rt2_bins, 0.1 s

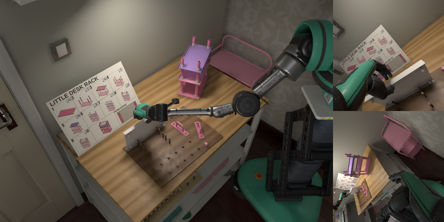R 306 -51 255, -49 86 -13, 64 26 -72, 96, tips 15 -12 123, 21 106 124, 4 106 125, -13 107 122, -28 104 102. L 24 836 147, 15 13 -98, -73 -65 -20, 20, tips 15 -30 123, 24 -66 125, 6 -66 125, -10 -40 66, -21 -39 59. Base. Camera -848 728 1152, 68 0 -74, 0 -100 -1

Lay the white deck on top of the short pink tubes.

0 128 128 128 128 128 128 0 128 128 128 128 128 128 128 128 128 128 128 128 128 128 128 128 128 124 128 128 128 220 128 127 128 128 130 128 128 130 128 128 128 128 128 128 128 128 128 128
